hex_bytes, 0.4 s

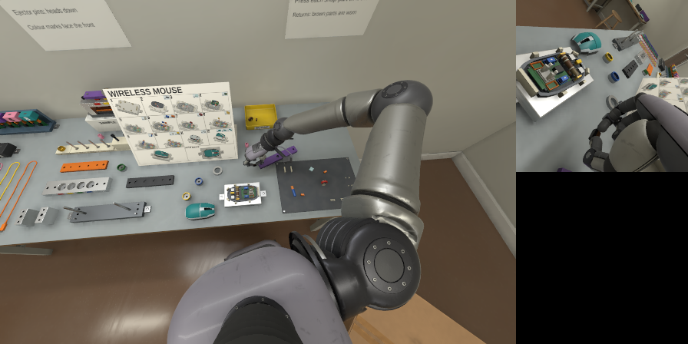R -15 627 343, -2 100 -1, -98 -2 -20, 2, tips 15 28 91, 16 50 91, 6 37 54, -8 36 48. Base. Head -20 64. Camera 685, 0 90 44, 100 0 0

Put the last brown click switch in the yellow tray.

55E7607FC7A97CFBAFFFF800800800800800800800800800800800800800800800800800
